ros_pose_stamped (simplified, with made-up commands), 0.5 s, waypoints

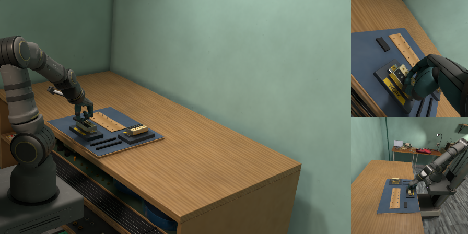R 385 231 58, 0 0 -100, 99 17 0, 0, tips 14 33 90, 16 45 92, 6 37 58. Base. Camera -618 -1243 843, 65 66 -38, 73 -67 10
pose: {position: {x: 0.3854, y: 0.2313, z: 0.0583}, orientation: {x: 0.644, y: 0.765, z: 0.000, w: 0.001}}
gripper: {position: 0.0000}
thumb: {thumb_x: 0.0143, thumb_y: 0.0331, thumb_z: 0.0904}
index: {index_x: 0.0156, index_y: 0.0454, index_z: 0.0919}
middle: {middle_x: 0.0056, middle_y: 0.0368, middle_z: 0.0583}
base: {forward: 0.0000, left: 0.0000, turn_left: 0.000}

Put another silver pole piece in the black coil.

pose: {position: {x: 0.3849, y: 0.2305, z: 0.0520}, orientation: {x: 0.644, y: 0.765, z: 0.000, w: 0.001}}
thumb: {thumb_x: 0.0146, thumb_y: 0.0345, thumb_z: 0.0891}
index: {index_x: 0.0157, index_y: 0.0440, index_z: 0.0908}
middle: {middle_x: 0.0055, middle_y: 0.0368, middle_z: 0.0582}
base: {forward: 0.0000, left: -0.0001, turn_left: 0.000}
